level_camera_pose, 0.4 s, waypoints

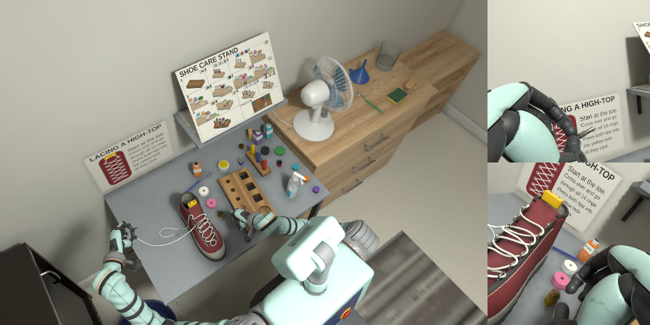R 2 1358 607, -31 95 -2, -57 -17 80, 6, tips 15 26 90, 15 53 92, 6 37 62. L -329 1135 482, 37 64 67, 55 43 -71, 0, tips 14 -31 91, 16 -43 92, 5 -37 54. Base. Camera 1505, 2 83 55, 100 -3 0
R500840402469595498443483580006t500500500i500500500m500500500 L418784370537564567555543429000t500500500i500500500m500500500 B500500500

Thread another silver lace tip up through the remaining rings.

R493837403454587519445455570008i501500500 L424796375537565567555543428000t501496498i500502498m500500502
